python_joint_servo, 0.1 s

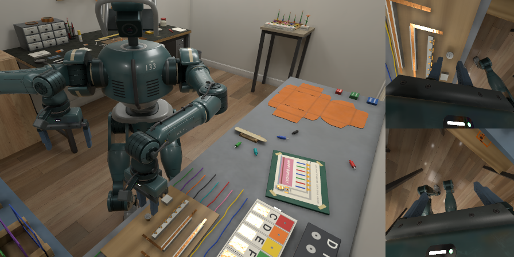R joints 106 55 -88 122 -74 98 -112, 363 -204 132, 0 0 -100, 0 -100 0, 110. L joints 96 8 -96 57 98 -89 4, 571 38 58, 0 -1 -100, -70 -72 1, 34. Torso joints 263. Base. Camera 1031 80 635, -81 13 -57, 14 99 3
right.servo_j([1.855, 0.962, -1.537, 2.131, -1.289, 1.708, -1.950])
right.gripper.move(0.110)
left.servo_j([1.680, 0.135, -1.681, 0.990, 1.719, -1.548, 0.073])
left.gripper.move(0.034)
torso.move(0.263)
base.move(0.000, 0.000, 0.000)

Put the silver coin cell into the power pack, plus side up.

left.servo_j([1.665, 0.136, -1.684, 0.987, 1.710, -1.536, 0.069])
